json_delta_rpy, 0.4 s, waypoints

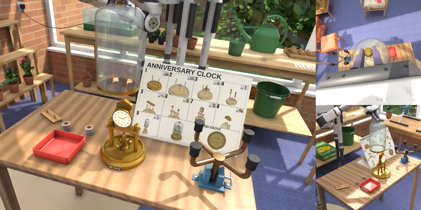R 724 360 505, 60 38 -70, 54 -84 1, 23. Base. Camera 1145 872 567, -67 -55 -50, -67 74 9

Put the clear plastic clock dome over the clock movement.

{"arm": {"position": {"x": 11.5, "y": 38.3, "z": -56.7}, "rotation": {"roll": 0.1, "pitch": 0.2, "yaw": 5.8}, "grip": 0.00}, "base": {"forward": -0.1, "left": 0.2, "turn_left": 0.0}}
